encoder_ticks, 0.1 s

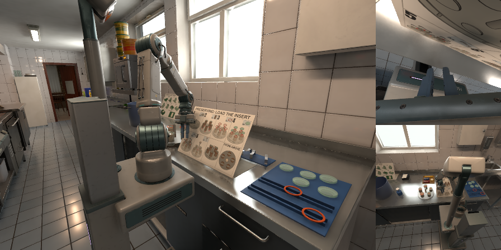R joints -66 18 -39 125 6 61 -11, 333 148 121, -26 -25 -93, 56 -83 7, 16. Torso joints 564. Base. Camera -233 -610 429, 59 76 -25, 79 -62 -3
1303,2256,1608,3469,2111,2745,1926,16,564,0,0,2048

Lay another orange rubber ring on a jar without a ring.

1371,2250,1580,3519,2076,2742,1868,16,564,0,0,2048
